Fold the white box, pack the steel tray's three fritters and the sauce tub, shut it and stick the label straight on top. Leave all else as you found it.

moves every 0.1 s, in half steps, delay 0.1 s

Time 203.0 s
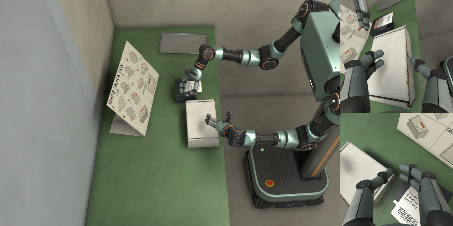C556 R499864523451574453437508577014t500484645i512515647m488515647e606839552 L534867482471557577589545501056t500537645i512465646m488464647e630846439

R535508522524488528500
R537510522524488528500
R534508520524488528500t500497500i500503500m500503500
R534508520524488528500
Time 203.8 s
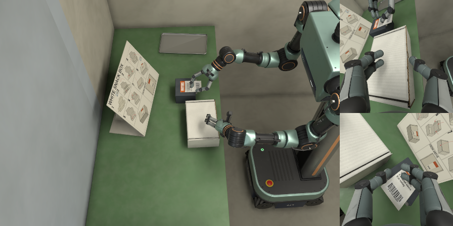C556 R513867533429562467432453556019t500481645i512518647m488517647e632847555 L534867482471557577589545501056t500537645i512465646m488464647e630846439

R537508522526490527500
R538508519528490527500 L502500499
R538508519528490527500
R536506520527490525500
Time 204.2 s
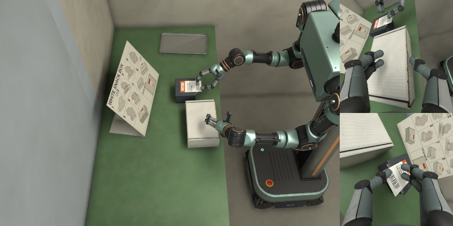C556 R520868538420553473440431540020t500481645i512518647m488518647e646847558 L534867482471557577589545501056t500537645i512465646m488464647e630846439

R539506521527492525500
R539506521527492525500
R539506521528492527500
R537506522528492527500
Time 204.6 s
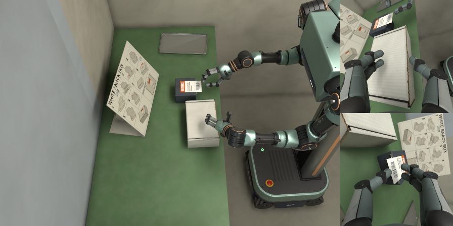C556 R528869542413543477452414520020t500481645i512518647m488518647e658845561 L534867482471557577589545501056t500537645i512465646m488464647e630846439

R534506520527494523500
R523504513517496513500
hold
hold
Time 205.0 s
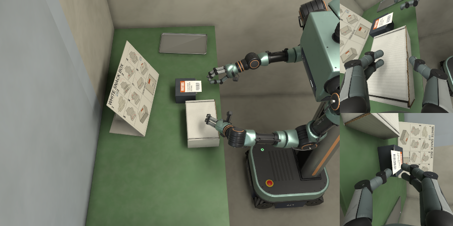C556 R535869546408533479466406502020t500481645i512518647m488518647e667842565 L534867482471557577589545501056t500537645i512465646m488464647e630846439

hold
hold
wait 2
R486518496
R470534493501500502500
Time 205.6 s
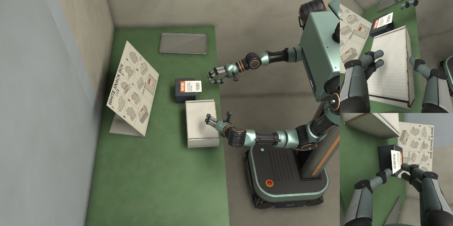C556 R535869546408533479466406502020t500481645i512518647m488518647e667842565 L534867482471557577589545501056t500537645i512465646m488464647e630846439

R463538491
R466532492
R468520494
R470508493
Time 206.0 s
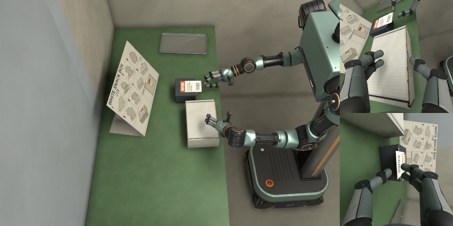C556 R528876545408532479467406502020t500481645i512518647m488518647e660844561 L534867482471557577589545501056t500537645i512465646m488464647e630846439

R470504493
R473502494
R484502497
R495500497501500502500
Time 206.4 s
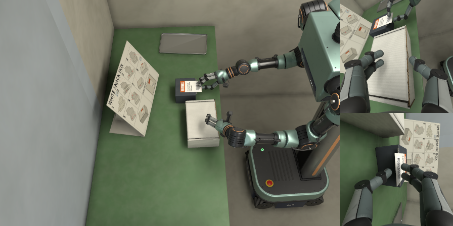C556 R522877544408532479467406502020t500481645i512518647m488518647e654846558 L534867482471557577589545501056t500537645i512465646m488464647e630846439

R502502499
Rt500504500i500496500m500496500
Rt500505500i500495500m500495500
Rt500505500i500495500m500495500
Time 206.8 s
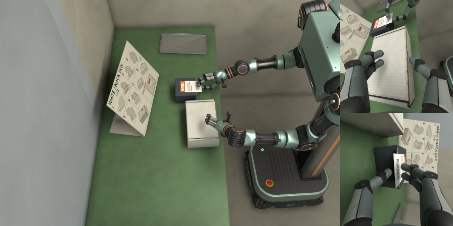C556 R520877543407531479468405501018t500482645i512517647m488517647e653846558 L534867482471557577589545501056t500537645i512465646m488464647e630846439

Rt500505500i500495500m500495500
Rt500505500i500495500m500495500
Rt500505500i500495500m500495500
Rt500505500i500495500m500495500
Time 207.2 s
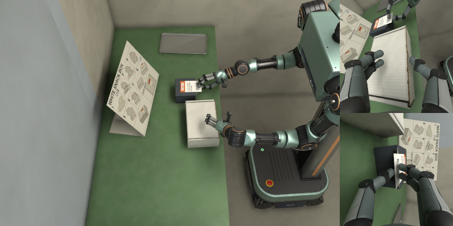C556 R520877543407532479468405501007t500488645i512512647m488512647e653846558 L534867482471557577589545501056t500537645i512465646m488464647e630846439

Rt500505500i500495500m500495500
Rt500503499i500498499m500497499
Rt500508495i500494497m500493496
Rt500514492i500490495m500488494
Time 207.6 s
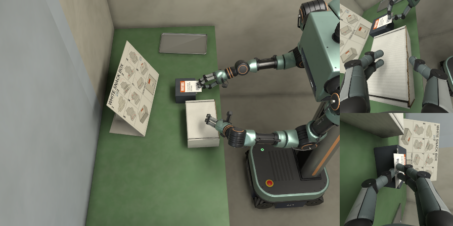C556 R520877543407531479468405501000t500492646i512507647m488509648e653846558 L534867482471557577589545501056t500537645i512465646m488464647e630846439

Rt500514492i500490495m500488494
Rt500514493i500489495m500487494
hold
hold
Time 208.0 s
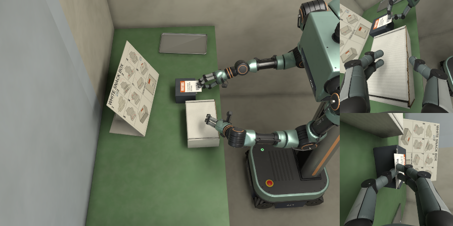C556 R520877543407531479468405501000t500494645i512506646m488508646e653846558 L534867482471557577589545501056t500537645i512465646m488464647e630846439

R502492499
R500478500
R496468501
R492462501
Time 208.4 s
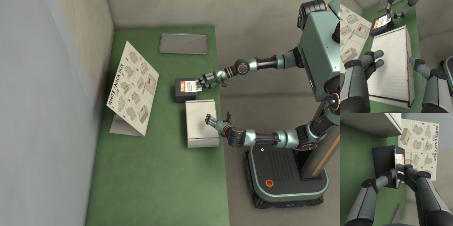C556 R520875543407532479467405502000t500494644i512506646m488507646e653846558 L534867482471557577589545501056t500537645i512465646m488464647e630846439

R487460500
R484460501
R484456501
R487458500
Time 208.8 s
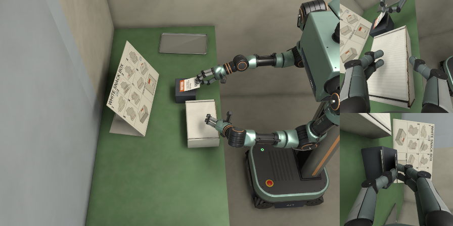C556 R517867544407532479467405501000t500494644i512506646m488507646e651846559 L534867482471557577589545501056t500537645i512465646m488464647e630846439

R494474500
hold
hold
hold
